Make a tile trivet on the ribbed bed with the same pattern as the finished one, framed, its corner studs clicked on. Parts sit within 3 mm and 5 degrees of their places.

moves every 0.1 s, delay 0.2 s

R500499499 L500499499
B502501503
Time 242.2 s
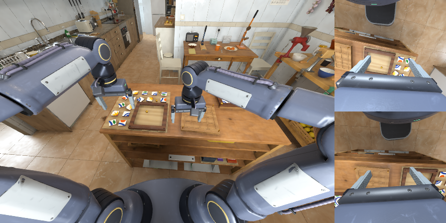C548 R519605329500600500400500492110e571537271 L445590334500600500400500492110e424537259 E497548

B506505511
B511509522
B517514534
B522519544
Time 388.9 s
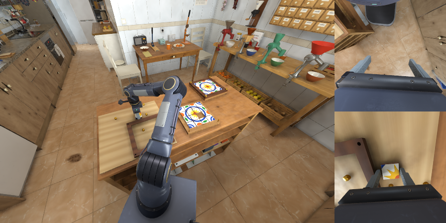C547 R441664389500600500466500594056e506577355 L385590203500600500483500402110e452537163 E421547

hold
hold
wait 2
R502483499
R507467499500499500500
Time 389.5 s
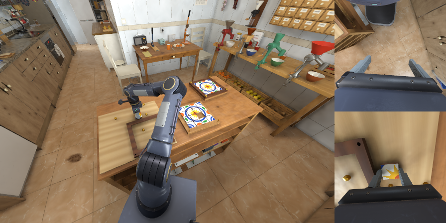C547 R441664389500600500466500594048e506577355 L385590203500600500483500402110e452537163 E421547

R523462498500494500500
R541467498500488500500
R553481498500483500500e534486474
R558494498500479500500e537494476
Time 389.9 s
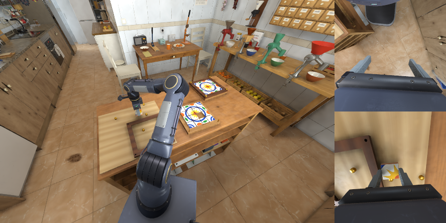C547 R445653389500600500463500593048e509570350 L385590203500600500483500402110e452537163 E421547

R562499498500476500500e539499475
R561499498500476500500e537502475
R561499497500477499500e535505475
R561500498500477499500
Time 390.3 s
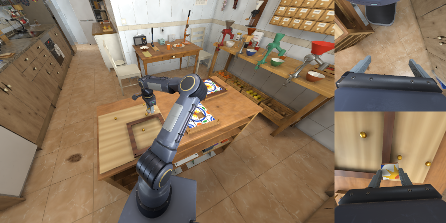C547 R469649389499600500437499578048e525566339 L385590203500600500483500402110e452537163 E421547

R561500498500476500500
R561499498500476500500
R561499498500476499500
R561499498500476499500e526516478
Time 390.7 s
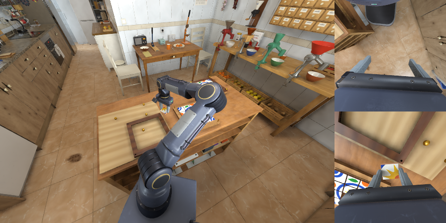C547 R495648389500600500414500551048e540569328 L385590203500600500483500402110e452537163 E421547

R560499498500476500500e525519480
R560500498500477500500e521518481
R561500498500477499500e517516484
R561500498500476499500e515517487
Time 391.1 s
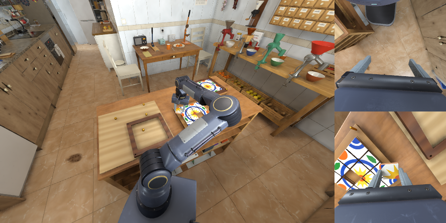C547 R522648389500600500402499518048e551576318 L385590203500600500483500402110e451537163 E421547

R559502498500476500500
R554507498500477500500
R537514499500480499500
R521519499500484499500
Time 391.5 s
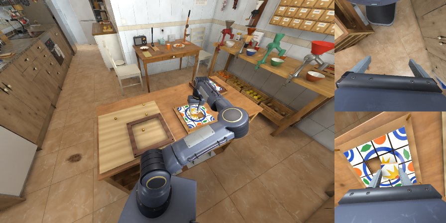C547 R548649389499600500401499483048e558584312 L385590203500600500483500402110e451537163 E421547

R507513499501491499500
R501504500
hold
hold
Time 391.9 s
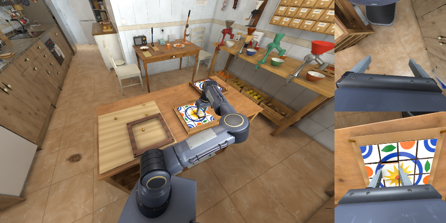C547 R559656389500600500408500462048e561589311 L385590203500600500483500402110e451537163 E421547

hold
hold
hold
R498499499
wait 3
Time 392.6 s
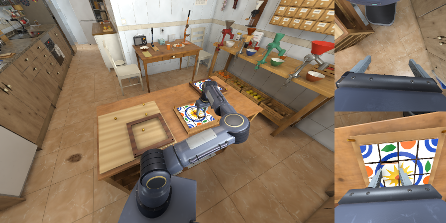C547 R559656389500600500408500461048e561589311 L385590203500600500483500402110e451537163 E421547

R500502500
R500506500
R500508499
R500507499500500500510
